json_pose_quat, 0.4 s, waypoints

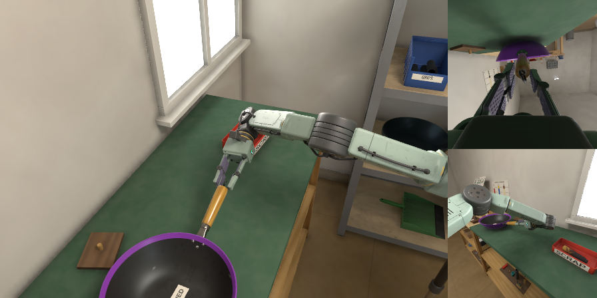R 833 117 127, 0 95 -30, -99 4 12, 29. Base. Camera 514 802 845, 33 -71 -62, -92 -39 -4
{"arm": {"position": [0.833, 0.117, 0.127], "rotation": [0.394, -0.533, 0.604, 0.443], "gripper": 0.029}, "base": [0.000, 0.000, 0.000]}

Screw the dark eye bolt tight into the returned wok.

{"arm": {"position": [0.832, 0.117, 0.127], "rotation": [0.446, -0.606, 0.532, 0.388], "gripper": 0.000}}
